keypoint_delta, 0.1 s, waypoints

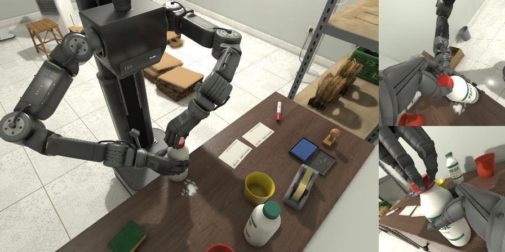R -28 625 448, 69 38 62, 67 0 -74, 67, tips 13 0 106, 17 83 106, 3 75 107, -10 76 103, -24 78 91. L -29 545 450, -4 100 -3, 91 5 41, 28, tips 16 -20 104, 24 -59 105, 2 -62 106, -11 -54 102, -23 -56 92. Camera 1536, 1 73 68, 100 -1 0

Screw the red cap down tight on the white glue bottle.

R502500501508500489488500514t495523500i501493502m501491499r501493500l500500500 L500500500487499496515500505t498485496i497509497m501507498r500502499l500500500
